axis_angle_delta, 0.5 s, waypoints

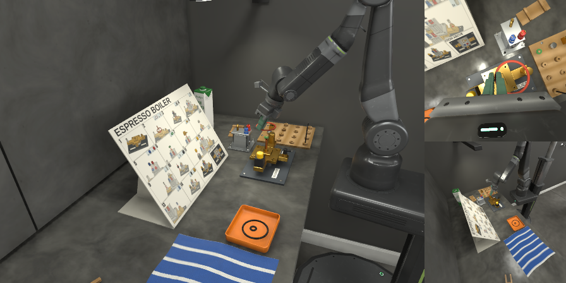R 482 -7 168, 40 -8 -91, -19 -98 0, 4. Base. Camera 83 992 664, 47 -75 -46, -86 -51 -4

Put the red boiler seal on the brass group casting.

position: 0.8 -0.2 -1.5; rotation: 0.00 0.00 -1.00 47.9; gripper: 0.4
